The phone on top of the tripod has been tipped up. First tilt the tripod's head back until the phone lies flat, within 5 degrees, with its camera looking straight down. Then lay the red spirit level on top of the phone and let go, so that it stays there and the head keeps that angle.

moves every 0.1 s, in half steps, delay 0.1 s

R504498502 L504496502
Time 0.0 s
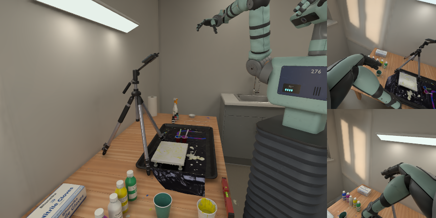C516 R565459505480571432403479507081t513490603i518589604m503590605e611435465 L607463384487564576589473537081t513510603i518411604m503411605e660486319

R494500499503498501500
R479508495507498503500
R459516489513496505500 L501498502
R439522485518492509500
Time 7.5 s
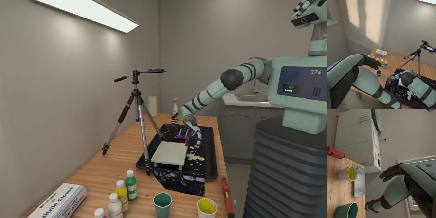C516 R537598429468581452552472419062t513502605i518576606m504577605e576519432 L607463384487564576589473537081t513510603i518411604m503411605e660486319

R543572471502466511500
R545570474501466512500
R550570478501464512500
R555568482501464512500
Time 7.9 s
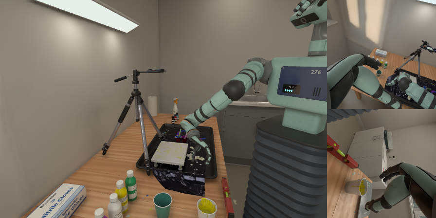C516 R546614422476580445574478436062t513502605i518576606m504577605e580530432 L607463384487564576589473537081t513510603i518411604m503411605e660486319

R562564485501466512500
R568562490498466511500
R574558496498466511500
R582550503497466509500
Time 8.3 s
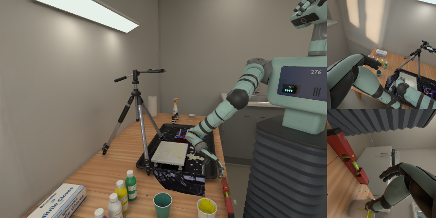C516 R561629418485577439590485459062t513502605i518576606m504577605e585540432 L607463384487564576589473537081t513510603i518411604m503411605e660486319

R580538511497470509500
R564524512497480507500
R541512511499488503500
R519504507
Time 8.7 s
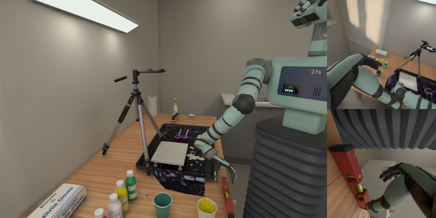C516 R576637420493575435597490477062t513502605i518576606m504577605e591546430 L607463384487564576589473537081t513510603i518411604m503411605e660486319

R505498504500498500500
hold
hold
hold
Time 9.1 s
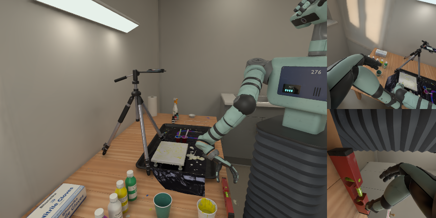C516 R577637420494575435597490479062t513502605i518576606m504577605e592546430 L607463384488564576589473537081t513510603i518411604m503411605e660486319

hold
R498498501
hold
R499498503
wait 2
R505510497t500502500m500497500
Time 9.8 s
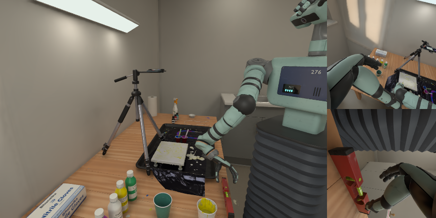C516 R577637420494575435597490479062t513502605i518576606m504577605e592546430 L607463384487564576589473537081t513510603i518411604m503411605e660486319

R508524490t500508500i500494500m500492500
R507538486t500511500i500491500m500488500
R506544484t500511500i500491500m500488500e498530526
R503542483t500510500i500491500m500488500e496528529
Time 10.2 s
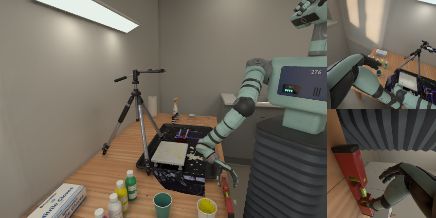C516 R578643418494575435597490479050t513508605i518571606m504570605e593550432 L607463384487564576589473537081t513510603i518411604m503411605e660486319

R499536484t500510500i500489500m500487500e495526528
R499528488t500510500i500487500m500487500e495522525
R501522490t500511500i500486500m500494500
Rt500503499i500492499m500495499
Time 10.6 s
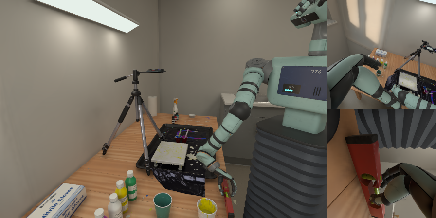C516 R578652414494575434597490479024t513520605i518559606m504554606e592556438 L607463384487564576589473537081t513510603i518411604m503411605e660486319

Rt500504499m500497499
Rt502511496i500494497m500493497
Rt503519494i500490496m500492497
Rt503521493i499489495m500491496
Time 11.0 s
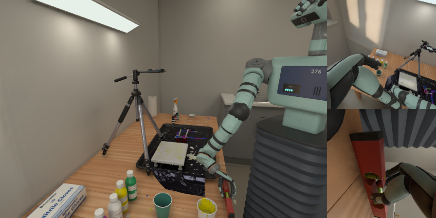C516 R578653413494575435597490479019t512521605i518552605m503553606e592557439 L607463384487564576589473537081t513510603i518411604m503411605e660486319

Rt503521493i499489496
R501498502m501491496
hold
hold
